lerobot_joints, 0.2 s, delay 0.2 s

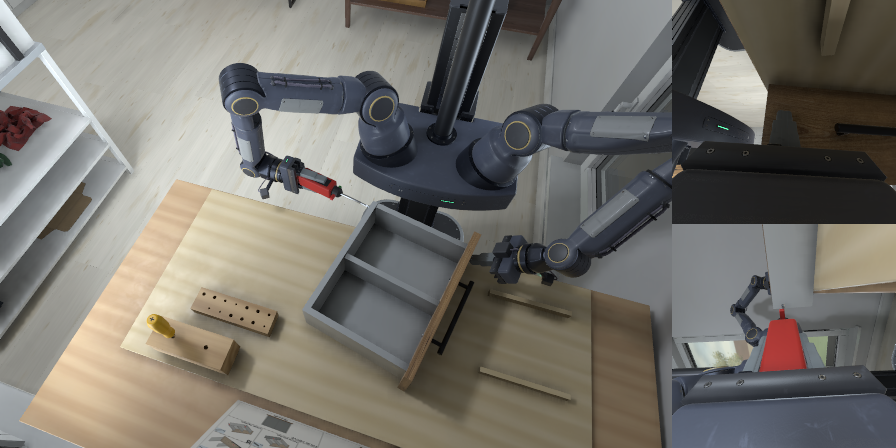R joints 50 55 -23 105 36 101 84, 232 -293 78, 10 99 3, 2 2 -100, 42. L joints 47 39 36 118 -6 43 68, 345 153 77, -15 -65 -74, 97 -23 0, 0. Torso joints 560. Base. Camera 854 -47 988, -48 -16 -86, -29 96 -2
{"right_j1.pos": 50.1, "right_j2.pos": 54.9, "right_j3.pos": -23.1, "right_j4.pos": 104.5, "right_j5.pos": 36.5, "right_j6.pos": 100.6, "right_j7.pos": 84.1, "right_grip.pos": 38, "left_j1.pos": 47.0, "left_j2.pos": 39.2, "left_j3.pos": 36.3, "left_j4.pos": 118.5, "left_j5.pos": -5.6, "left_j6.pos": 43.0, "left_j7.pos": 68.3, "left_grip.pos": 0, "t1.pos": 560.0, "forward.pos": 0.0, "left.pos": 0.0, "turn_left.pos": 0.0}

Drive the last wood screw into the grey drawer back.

{"right_j1.pos": 49.0, "right_j2.pos": 54.8, "right_j3.pos": -22.7, "right_j4.pos": 106.9, "right_j5.pos": 37.5, "right_j6.pos": 98.8, "right_j7.pos": 84.2, "right_grip.pos": 29, "left_j1.pos": 46.4, "left_j2.pos": 40.4, "left_j3.pos": 36.6, "left_j4.pos": 119.1, "left_j5.pos": -5.1, "left_j6.pos": 42.3, "left_j7.pos": 68.4, "left_grip.pos": 0, "t1.pos": 560.0, "forward.pos": 0.0, "left.pos": 0.0, "turn_left.pos": 0.0}
